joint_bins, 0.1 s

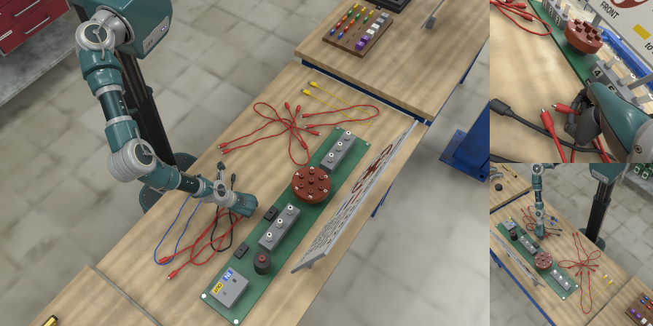R joints 64 40 -125 75 11 -6 89, 498 -168 799, -13 10 -99, 89 45 -7, 0, tips 18 37 105, 19 53 107, 6 44 70, -10 40 61, -21 39 55. Torso joints 891. Base. Camera 889 -722 2181, -30 44 -85, 87 49 -5

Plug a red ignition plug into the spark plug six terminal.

130 129 127 130 128 127 128 0 128 128 128 128 128 128 128 128 127 128 128 128 128 128 127 128 128 128 128
